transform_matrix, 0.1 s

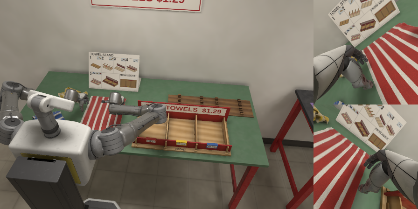R 680 -108 74, 0 0 -100, 100 1 0, 66, tips 12 10 134, 26 92 136, 7 92 136, -11 43 71. L 677 149 73, 0 0 -100, -100 -1 0, 67, tips 12 -8 134, 26 -91 136, 7 -92 136, -11 -43 71. Base. Camera -565 -500 1363, 71 6 -70, 10 -99 1
right matrix: -0.012 1.000 -0.001 0.680 1.000 0.012 0.002 -0.108 0.002 -0.001 -1.000 0.074; gripper: 0.066; thumb: 0.012 0.010 0.134; index: 0.026 0.092 0.136; middle: 0.007 0.092 0.136; ring: -0.011 0.043 0.071
left matrix: 0.006 -1.000 -0.001 0.677 -1.000 -0.006 -0.003 0.149 0.003 0.001 -1.000 0.073; gripper: 0.067; thumb: 0.012 -0.008 0.134; index: 0.026 -0.091 0.136; middle: 0.007 -0.092 0.136; ring: -0.011 -0.043 0.071
base: 0.000 0.000 0.000

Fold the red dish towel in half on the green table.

right matrix: -0.020 1.000 0.011 0.678 1.000 0.020 0.000 -0.108 0.000 0.011 -1.000 0.053; gripper: 0.058; thumb: 0.013 0.014 0.134; index: 0.026 0.088 0.136; middle: 0.007 0.087 0.136; ring: -0.011 0.044 0.071
left matrix: 0.014 -1.000 0.010 0.674 -1.000 -0.014 -0.005 0.147 0.006 -0.010 -1.000 0.052; gripper: 0.056; thumb: 0.013 -0.016 0.134; index: 0.026 -0.086 0.136; middle: 0.007 -0.087 0.136
